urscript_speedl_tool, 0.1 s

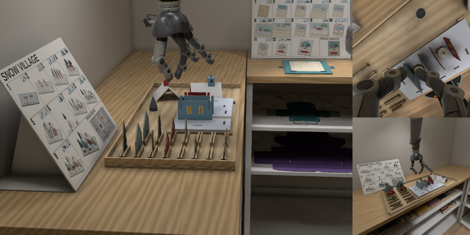R -16 378 1597, 3 100 3, 71 -4 70, 12, tips 0 -18 176, 30 123 158, 0 17 178, -30 125 157. Base. Camera 531, -1 31 95, 100 2 0

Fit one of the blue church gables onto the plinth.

speedl(in_tool([-0.077, -0.140, -0.038, 0.01, 0.04, 0.76]), a=5)
rq_move(234)
set_thumb([0.000, 0.000, 0.000])
set_index([0.000, 0.000, 0.000])
set_middle([0.000, 0.000, 0.000])
set_ring([0.000, 0.000, 0.000])
set_base([0.000, 0.000, 0.00])
